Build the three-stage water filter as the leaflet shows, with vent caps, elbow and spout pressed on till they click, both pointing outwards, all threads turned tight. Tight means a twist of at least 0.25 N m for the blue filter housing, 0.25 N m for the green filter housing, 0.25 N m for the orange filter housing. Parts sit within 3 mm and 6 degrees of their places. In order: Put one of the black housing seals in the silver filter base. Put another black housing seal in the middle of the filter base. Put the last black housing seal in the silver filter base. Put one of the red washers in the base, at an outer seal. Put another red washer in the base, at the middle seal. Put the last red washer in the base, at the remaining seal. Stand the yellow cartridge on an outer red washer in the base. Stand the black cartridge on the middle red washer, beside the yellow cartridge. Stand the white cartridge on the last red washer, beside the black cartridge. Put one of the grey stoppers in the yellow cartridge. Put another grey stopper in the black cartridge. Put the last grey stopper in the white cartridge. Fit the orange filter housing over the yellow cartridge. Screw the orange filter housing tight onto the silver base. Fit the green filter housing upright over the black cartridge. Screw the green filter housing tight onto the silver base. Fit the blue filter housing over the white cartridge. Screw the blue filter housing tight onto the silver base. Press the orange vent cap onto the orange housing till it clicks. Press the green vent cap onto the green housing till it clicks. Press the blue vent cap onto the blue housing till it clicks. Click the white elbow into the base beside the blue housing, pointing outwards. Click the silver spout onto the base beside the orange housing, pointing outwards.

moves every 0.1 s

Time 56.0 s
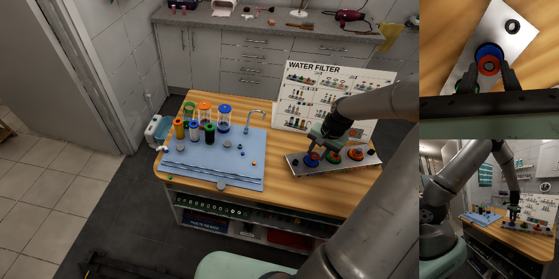C550 R603659360500600500427500568037e586541294

R500513500
R500512500
R500507500
hold
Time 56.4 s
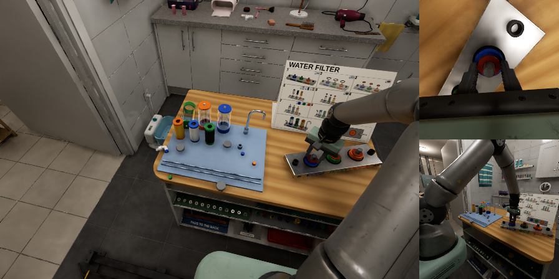C550 R603663360500600500427500568037e587543296

hold
R500500500500500501511
hold
R500500500500500500500
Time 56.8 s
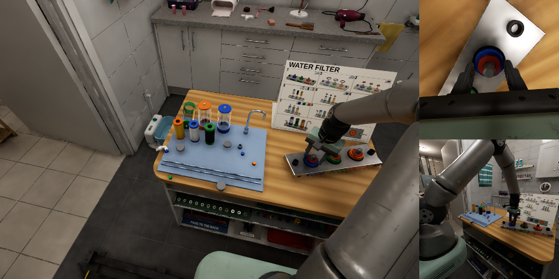C550 R603663360499600500427500568048e587543296

hold
R499488500
R496466501500501500500
R485458504
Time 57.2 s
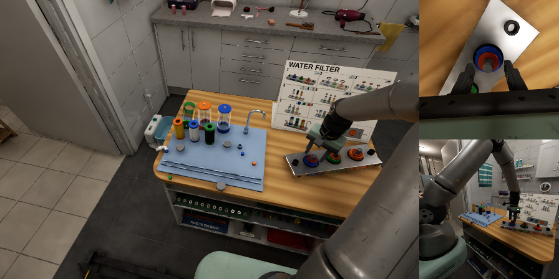C550 R602656360500600500427500569048e585540293

R469467509500502500500
R457481512
R451491514500502500500
R450496514500502500500
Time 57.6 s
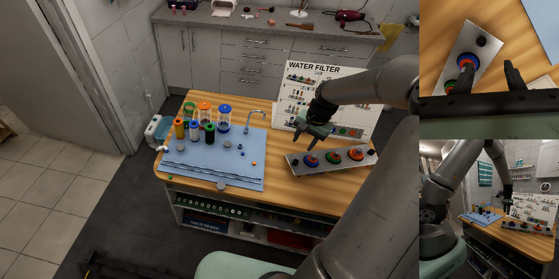C550 R585646365500600500429500571048e575534293

R449497514500502500500
R449497514e483501511
R449497515500501500500
R450497515500502501500
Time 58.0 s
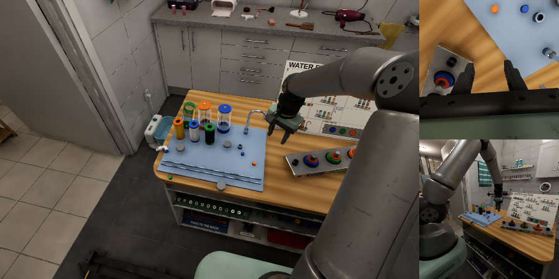C550 R562645372500600500431500572048e566535297

R449497515500502501500
R449497514500502500500
R449497514
R449497514500501500500
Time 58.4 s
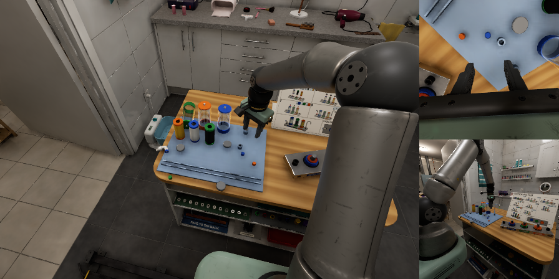C550 R539643378500600500433500574048e556537303

R450497515500502500500
R449497515e480512516
R449498514500502501500
R450498514
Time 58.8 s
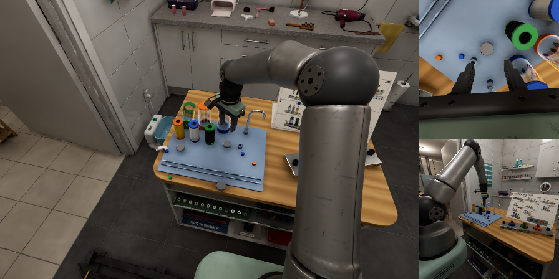C550 R516642385500600500435500576048e546542310

R450497515500501500500
R450497515501502500500
R449497514501502500500
R449497514500502500500
